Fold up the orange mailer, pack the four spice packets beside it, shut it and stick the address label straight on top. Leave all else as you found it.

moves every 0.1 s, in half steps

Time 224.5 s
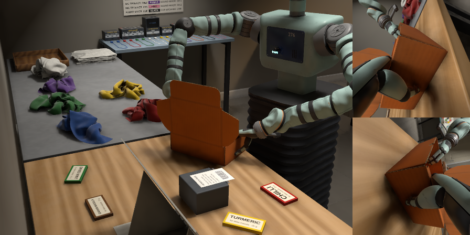C521 R502667618475591466578498437005t511545603i517562605m504562604e506570688 L549667577457588479578524442005t512467602i518449604m503449605e643598546

L496518503t503492498i500501500m501504499
L496520503t503493498i500501500m501503499
L496522503
Lt503493498
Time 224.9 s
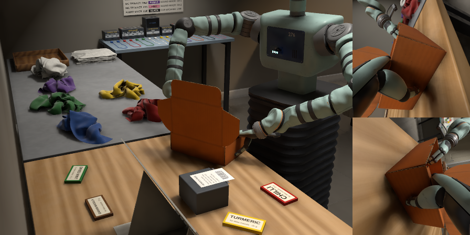C521 R502667618475591466578498437005t511545603i517562605m504562604e506570688 L549668577459589479578523442006t511468603i518449604m503449605e642597546

Rt503516493i500497500m500494499 Li500499500
Lt503494498
hold
Rt504516492
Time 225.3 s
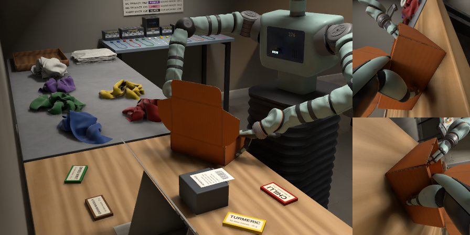C521 R502667618475591466578498437005t511545603i517562605m503562605e506570688 L549668577459589480578523443007t510468603i518448604m504449604e642597546

Ri500497499m500493498
hold
R499508502 Lt504491498i500501500
R499506502t504515493 L496510503494500499500t504487495i500504498m500505498e490502502
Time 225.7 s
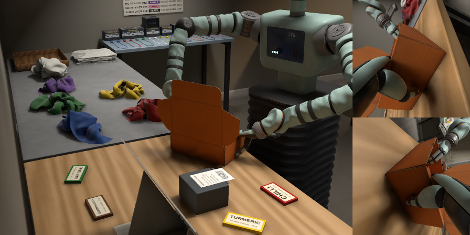C521 R502667618475591466578498437005t511545603i517562605m503562605e506570688 L549668577459589480578524443007t510468603i518448604m504449604e642597546

R502502501 L496500503492500498500t504486495i500505498e486488498
R503500504499502502500 L496498503493504497500t504486495m500506498e487488499
R504500506499508502500 L494496504493508497500
R507500519499516502500i500498500 L484496501494514499500
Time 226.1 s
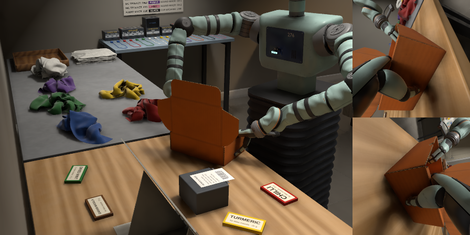C521 R502667618473591468575499434005t511545603i517562605m503562605e506569689 L548667577460589479576519438005t511468603i518450603m503450605e639593545

R512500532497520501500 L473498501497520501500
R514500537497522501500m500494499 L465498499499524502500t502485494i499504499
R512500536500524500500 L462498500498524499500
R513502535500524500500 L464498501498524499500m500506497
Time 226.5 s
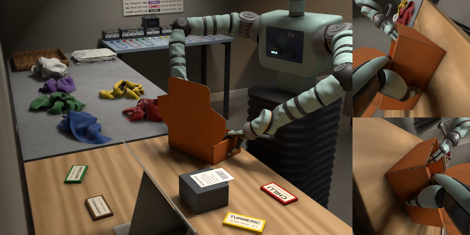C521 R503667625468591472564499423005t511544603i517562605m503562605e504571702 L542667576457589485566519427005t511468603i517450603m503450605e630588546

R514502531498522499500 L464498501499524502500i500504499
R515500529498522499500 L466498502499524502500
R516500527499524502500 L466498502498524499500
R515502525499524502500 L465498504498522499500
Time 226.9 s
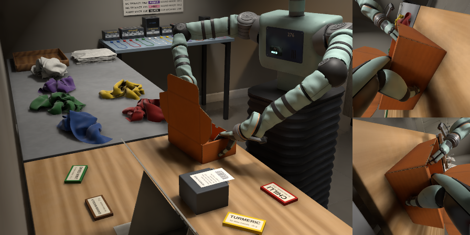C521 R506667632463591479547499412005t511544603i517562605m503562605e504580717 L534667576455589494550519415005t511468603i517450603m503450605e619584549

R513502524500524500500 L464498505499522502500
R515500525500524500500 L464498507499524502500
R514500522499522502500 L466498506499522502500
R509500513 L480498506499514502500
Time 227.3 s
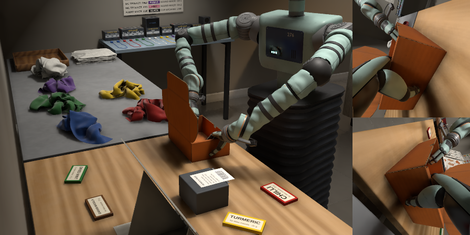C521 R508667637460591486532499405005t511544603i517562605m503562605e507587726 L526667577454589501535520408005t511468603i517450603m503450605e609585555

R506500505499504502500
R504500500
hold
Rt502512495m500496499 Lt501488496i500502499m500505498
R503500499500496500500t501504499i500499500m500498500 Lt500496499i500501500m500502500
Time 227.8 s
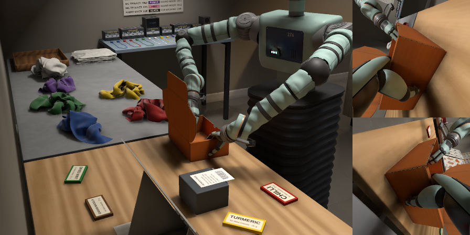C521 R508667638460590486531499405005t511544603i517562605m503562605e508588727 L526667578454589502534519408005t511468603i517450603m503450605e608586556

R501500498500494500500t500499500i500501500m500501500 L503496504t500501500i500499500m500499500
R500500500499494502500i500502500m500502500 Lt500501500i500499500m500499500
R500500500499494502500t500499500i500503500m500503500 L504496502t500501499i500498500m500498499
R501498498t500499499i500503500m500503500 L502494501498500499500t500501499i500497500m500497499
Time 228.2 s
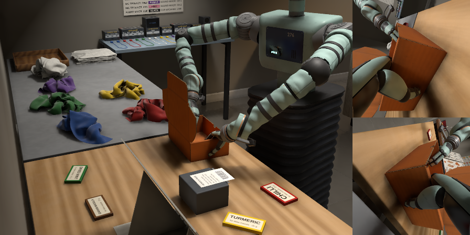C521 R508667637460590484535499406010t511541604i517564605m503564605e507587727 L526667578454589502534519408009t510471604i517449603m503448605e608585556

R503494499500498500500t500493499i500506500m500505500 L502492501t501507500i500493501m500493500
R504488497t501481499i500511500m500510500 L502488501498500499500t502516501i500486502m500488501
R504482495t502469499i500515500m500514500 L503480499496500498500t502520501i500481502m500485501
R504470495498500495500t501473501i500512500m500512500 L503468499498500495500t501515501m500488500
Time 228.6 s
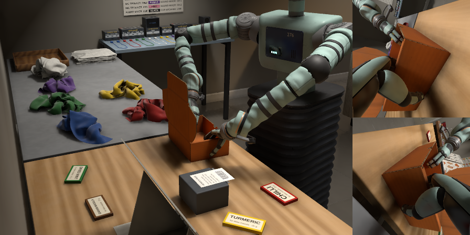C521 R508665636461590483536499407037t512525603i518575605m503574605e507585726 L526665578455589500534517408035t512484604i518435605m503437605e608582556

R504458497497500488500i500506500m500506500 L502456501501502489500i500493500
R501444498498500486500i501500500m500501500 L503440499500502487500i500500499
R500434500499500482500i500497500m500497500 L504432497499502484500i500501500
R502436505501498478500i500496500m500496500 L511434494500502480500
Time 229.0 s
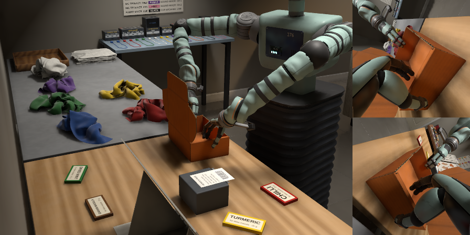C521 R508654636471594482536493407059t513508604i518580605m503579605e505573726 L526653577464593500535513407050t512492605i518429605m503430605e605570556

R506440507502496477500i500496500m500495500 L520438494500502476500
R502448510502498481500i500496500m500496500 L520446494499502478500
R497468507502502490500i500495500m500496500 L512470497500502487500
R499488502i500495500m500496500 L506490501
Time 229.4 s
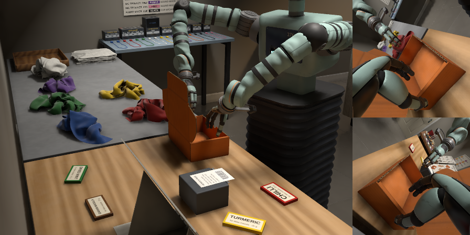C521 R508644637483597482536489407054t513508604i518575605m503574605e506552719 L530643576476597500535509407050t512492605i518429606m503430605e604558559

Ri500496500 L502496501
hold
hold
hold
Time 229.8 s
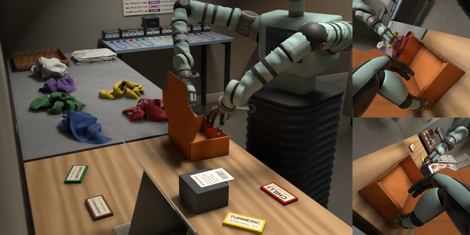C521 R508644637484597483535489407050t513508604i518571605m503571605e506551718 L530643576478597500535508407050t512492605i518429606m503430605e603558559

R506498501 L505496503
R509498500
hold
hold
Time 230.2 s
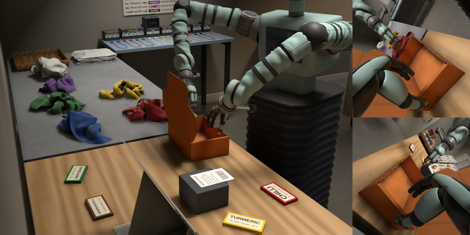C521 R509644637484597483535490407050t513508604i518571605m503571605e506552718 L530643576478597500535508407050t512492605i518429606m503430605e604558559

R505494531503498499500 L556494489501490498500
R506490562504498497500 L608492477502480496500
R511486571504498495500 L629488474503476495500
R513488572506498496500e518460519 L631488475502476492500
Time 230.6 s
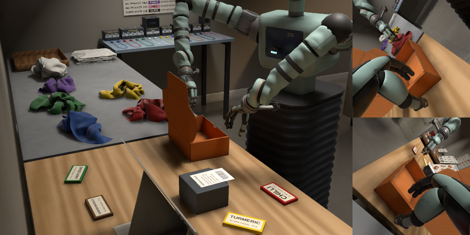C521 R510642648486598484536490407050t513508604i518571605m503571605e509544721 L548642572480598498546508412050t512492605i518429606m503430605e619550551

R510492569506498496500e516482543 L621490477502478492500
R506494562504498495500e515500558 L607490479503480495500
R505492566504498495500e521508569 L608490477503480493500
R505492571506498496500e526512576 L619490476502478492500
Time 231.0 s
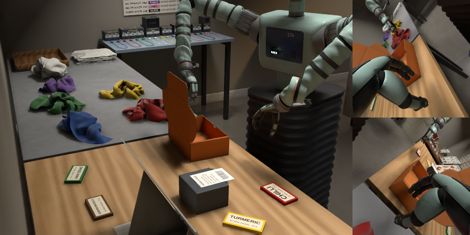C521 R511641664489599487538492408050t513508604i518571605m503571605e513543735 L577640566485599496562506422050t512492605i518429606m503430605e641544546

R507490574507498494500e534516580 L626492475502476492500e623488500
R507488574506498496500e539516578 L628490476502476492500e639502509
R507490574506498496500e544520576 L628490476502476492500e653520523
R507490574507498494500e548524573 L625490474502476492500e661536542
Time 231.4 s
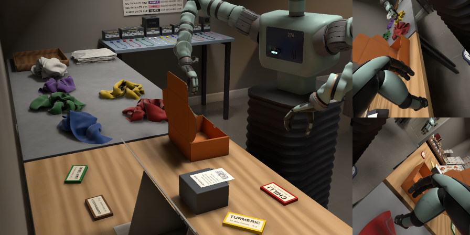C521 R513639678492599490539494408050t513508604i518571605m503571605e523547753 L601638561489599495574504433050t512492605i518429606m503430605e672544548

R505494555 L593494479502482492500e624536542
R502498525 L544498492e552518522
R497498505503500499500
hold
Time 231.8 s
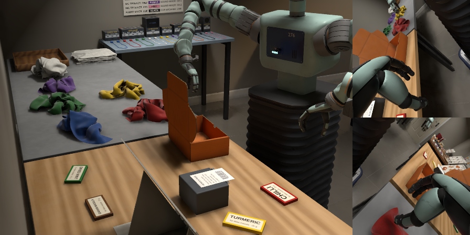C521 R513638686494600493539496408050t513508604i518571605m503571605e528549760 L613638558493600494579502439050t512492605i518429606m503430605e688549554

L498498499
hold
hold
R503496504
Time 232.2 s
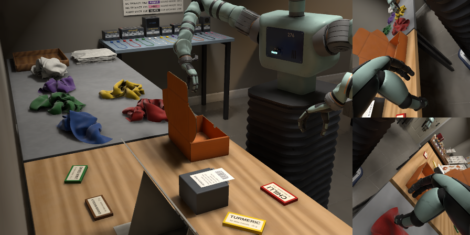C521 R513638686494600493539496408050t513508604i518571605m503571605e528549760 L613638558493600495579502439050t512492605i518429606m503430605e688549554

R500494504 L504496502
L502496501
hold
hold
hold
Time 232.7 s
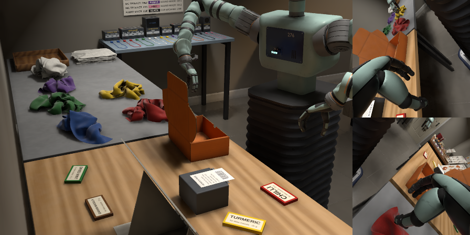C521 R513638686494600493539496408050t513508604i518571605m503571605e528550761 L613638558493600495579502439050t512492605i518429606m503430605e688549554

hold
hold
B501500500
B503500500
B504499500
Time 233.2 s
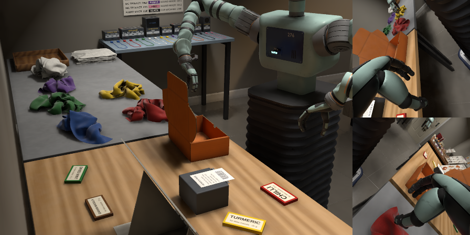C521 R513638686493600493539496408050t513508604i518571605m503571605e528550760 L612638558493600495579502439050t512492605i518429606m503430605e688549554

B504499500
B505499500
B506499500
B506499500
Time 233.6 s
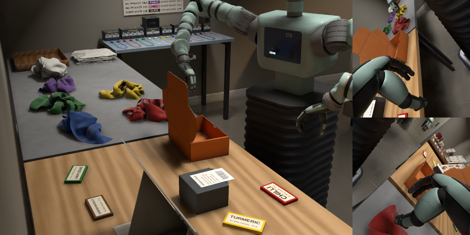C521 R511638685494600493539496408050t513508604i518571605m503571605e526550759 L610638557493600495579502439050t512492605i518429606m503430605e686549553

B507499500
B508499501
B509499501
B509498500
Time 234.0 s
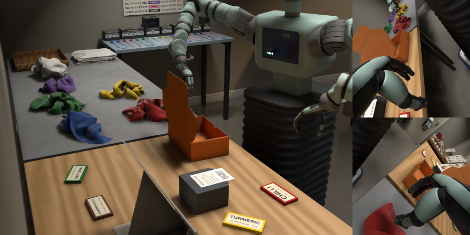C521 R507638682494600493539496408050t513508604i518571605m503571605e523550757 L607638555493600495580502439050t512492605i518429606m503430605e683549551

B509498500
B510499500
B510499500
B510498500
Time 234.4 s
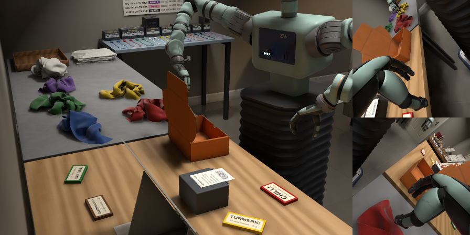C521 R504638681494600493539496408050t513508604i518571605m503571605e519550755 L604638553493600494580502439050t512492605i518429606m503430605e680549549

B510498501
B511498501
B511498500
B510499500
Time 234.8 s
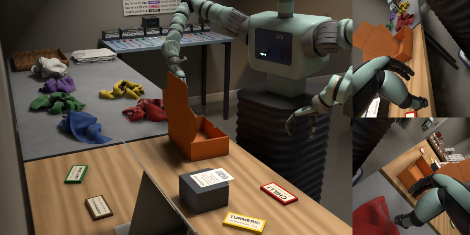C521 R499638678494600493540496408050t513508604i518571605m503571605e515550753 L599638550493600495580502439050t512492605i518429606m503430605e675549547

B510499500
B510498500
B510498500
B509499501
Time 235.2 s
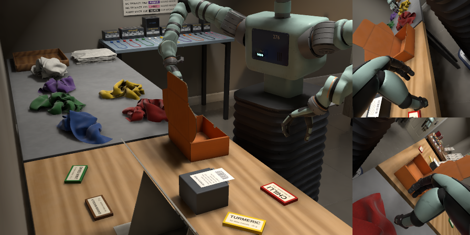C521 R495638676494600493540496408050t513508604i518571605m503571605e511550751 L596638548493600495580502440050t512492605i518429606m503430605e672549545

B508499501
B508499500
B508499500
B507499500
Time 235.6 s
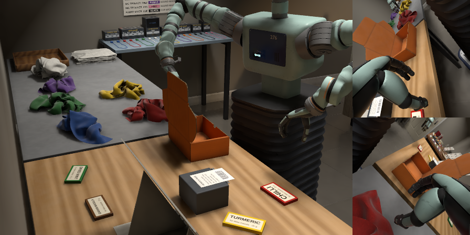C521 R493638674494600493540496408050t513508604i518571605m503571605e508550749 L593638547493600495580502440050t512492605i518429606m503430605e669549543

B506499500
B505499500
B504499500
B504499500
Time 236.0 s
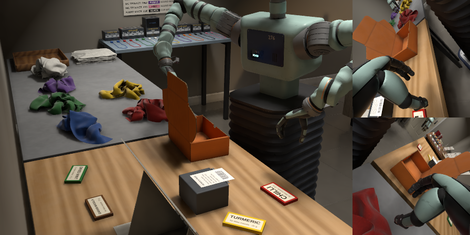C521 R490638673494600493540496408050t513508604i518571605m503571605e505550748 L591638545493600495580502440050t512492605i518429606m503430605e667549542

hold
B502500500
hold
hold
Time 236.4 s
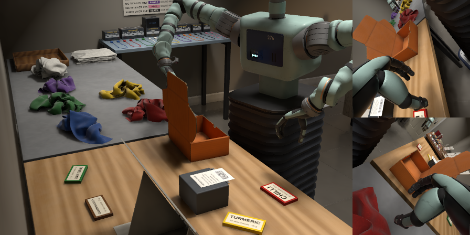C521 R490638672494600493540496408050t513508604i518571605m503571605e505550747 L590638545493600495580502440050t512492605i518429606m503430605e666549541

hold
hold
hold
hold
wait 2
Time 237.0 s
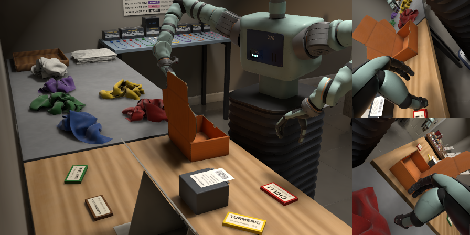C521 R490638672494600493540496408050t513508604i518571605m503571605e505550747 L590638545493600495580502440050t512492605i518429606m503430605e666549541

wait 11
L500496500
L492494498498500504500
L478490494496500509500
L465486490494498513500
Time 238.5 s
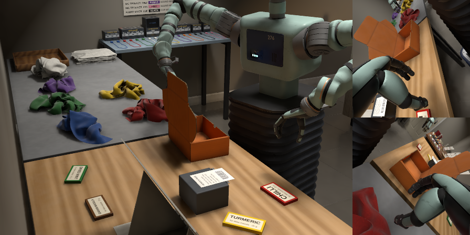C521 R490638672494600493540496408050t513508604i518571605m503571605e505550747 L588637544490599493580504440050t512492605i518429606m503430605e665548541

L450484488490496517500e479502488
L437480488488496521500e476506485
L425476490488496525500
L415474489488494530500
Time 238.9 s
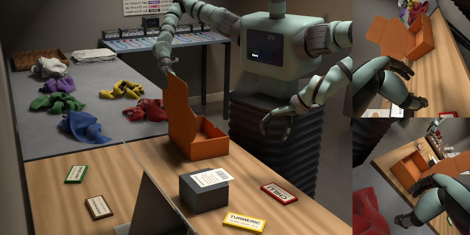C521 R490638672494600493540496408050t513508604i518571605m503571605e504549747 L576634541479597486580509441050t512492605i518429606m503430605e659549537

L407474492489490533500
L403472495488484534500
L405472496491480533500
L412474494494474532500e471558478
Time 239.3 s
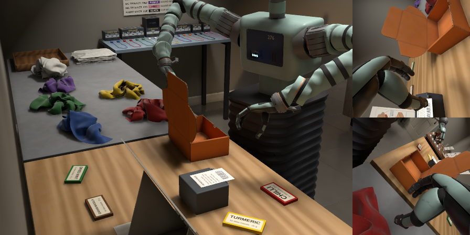C521 R490638672494600493540496408050t513508604i518571605m503571605e504549747 L551628539457587475582526449050t512492605i518429606m503430605e649555532

Re500500500 L422476492497468530500e475572482
L438482487501464522500e482584487
L457492478504458515500e488590492
L479502468509454509500e500594500
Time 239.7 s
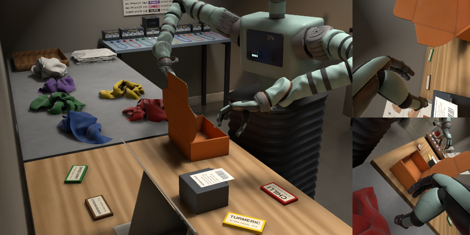C521 R490638672494600493540496408050t513508604i518571605m503571605e505550747 L538625536452580464587538468050t512492605i518429606m503430605e645571529

L502512461512452503500e509596509
L527522455514452493500e521594516
L548530454518454486500e527590523
L565536455519456482500e532586530
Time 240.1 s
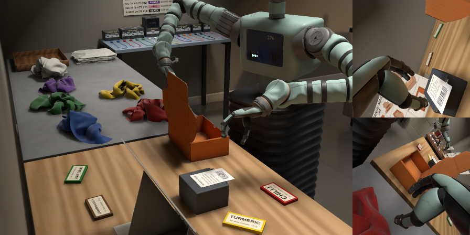C521 R490638672494600493540496408050t513508604i518571605m503571605e505550747 L542630525470586459593536509050t512492605i518429606m503430605e649590532

L578540459520460481500e539576536
L586542467522466477500e540566538
L587538474522472477500e538556537
L584534480518476480500e536544537
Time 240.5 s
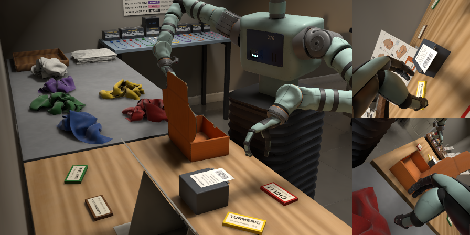C521 R490638672494600493540496408050t513508604i518571605m503571605e505550747 L560639518494595470591517537050t512492605i518429606m503430605e658604540

L577528485517480483500e531534532
L564520490513486486500e525526527
L547514493510490489500e518518519
L529506498506494492500e508510511
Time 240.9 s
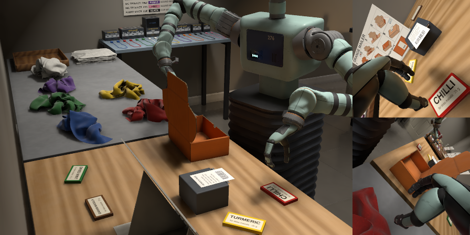C521 R490638672494600493540496408050t513508604i518571605m503571605e505550747 L574645516507598480588504548050t512492605i518429606m503430605e664610546

L513502500
hold
hold
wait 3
L500498500
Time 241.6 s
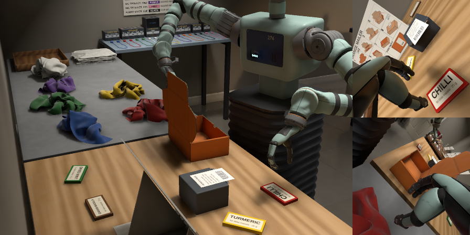C521 R490638672494600493540496408050t513508604i518571605m503571605e505550747 L575645516509598481587501549050t512492605i518429606m503430605e665611547

hold
hold
L500530500t500502500i500498500m500497500
L499560502t500508500i500492500m500492500
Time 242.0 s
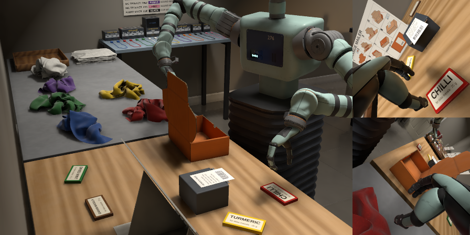C521 R490638672494600493540496408050t513508604i518571605m503571605e505550747 L575648515509598481587501549051t512493605i518429606m503429605e664612547

L501544503t500512500i500488500m500487500
hold
hold
hold
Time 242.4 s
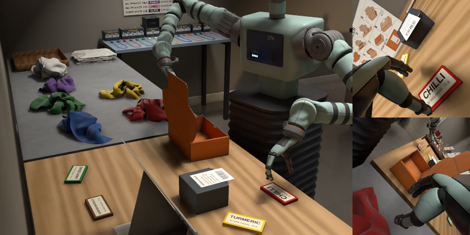C521 R490638672494600493540496408050t513508604i518571605m503571605e505550747 L575654516509598481587501549075t512504605i518417606m503417605e664615549

L500526500
L500554500
L501556503
L501546503
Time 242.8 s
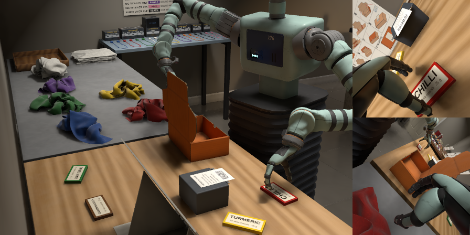C521 R490638672494600493540496408050t513508604i518571605m503571605e505550747 L575664516509598481587501549075t512505605i518417606m503416605e663619552

L502536501
L502528501
L502514501
hold
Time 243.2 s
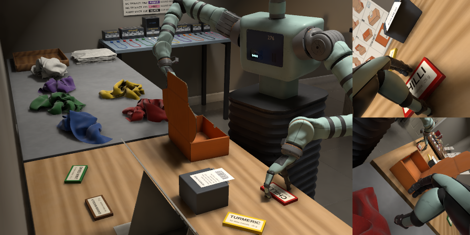C521 R490638672494600493540496408050t513508604i518571605m503571605e505550747 L575670515509598481587501549075t512505605i518417606m503416605e662622554

hold
Lt501498500i500502500m501503500
Lt501492500i500507500m501509500
Lt500489500i500511500m500512500
Lt500490499i500510499m500512500
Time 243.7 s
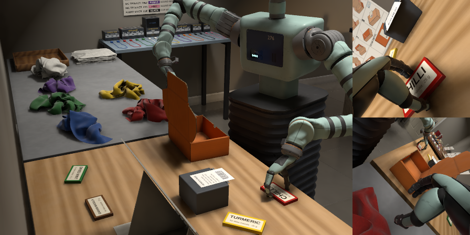C521 R490638672494600493540496408050t513508604i518571605m503571605e505550747 L575670515509598481587501549057t513496605i518426606m504426605e662622554

L502498501t500490499i500510499m500510500
Lt500501500i500504500m500500501
Lt500494500i500502500m500501500
Lt500487500i500505500m500502499
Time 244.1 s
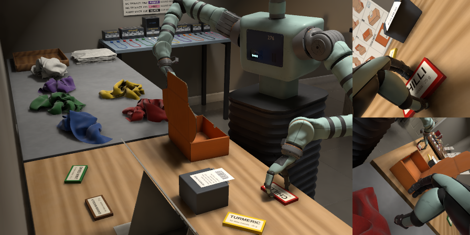C521 R490638672494600493540496408050t513508604i518571605m503571605e505550747 L575670515509598481587501549053t513495604i518429605m504429606e662622554

Lt501481499i500509500m500505499
L502490501
L502480501t501483498i500511499m500508499
L499460502i500512499
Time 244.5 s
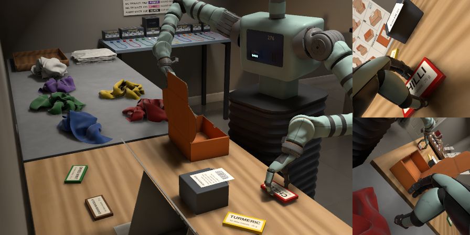C521 R490638672494600493540496408050t513508604i518571605m503571605e505550747 L575668515509598481587501549050t513492605i518429606m503429605e663621554

L497438507
L486422526
L473418549500502500500
L463434566500516500500
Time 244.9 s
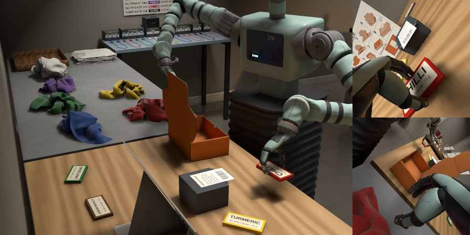C521 R490638672494600493540496408050t513508604i518571605m503571605e505550747 L571653521509598481588502548050t513493605i518430605m504429605e661618550

L456456581500534500500
L448470597500546500500
L440476611502552501500e450512490
L434478619502554501500e434518491
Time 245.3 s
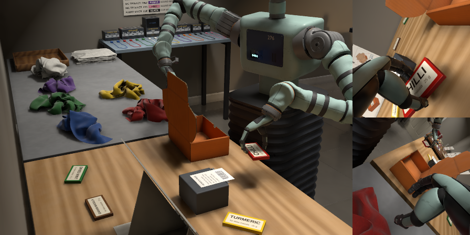C521 R490638672494600493540496408050t513508604i518571605m503571605e505550747 L558646545501598479599502514050t513493605i518430605m504429605e653618547

L432480623502556501500e422520492
L432486618503556499500e414518495
L433490610503556499500e410514498
L437492597502558501500e419506500
